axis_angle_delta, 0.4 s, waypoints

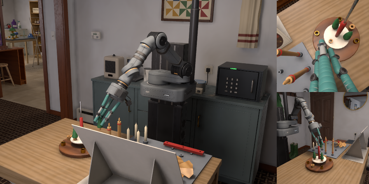R 624 -40 152, 60 -23 -77, 5 -94 32, 27. Base. Camera 1651 778 675, -83 -48 -27, -51 86 2

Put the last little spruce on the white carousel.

position: 3.5 -4.9 -2.7; rotation: -0.09 -0.05 -0.99 7.9; gripper: 1.5
base: 0.0 0.0 0.0
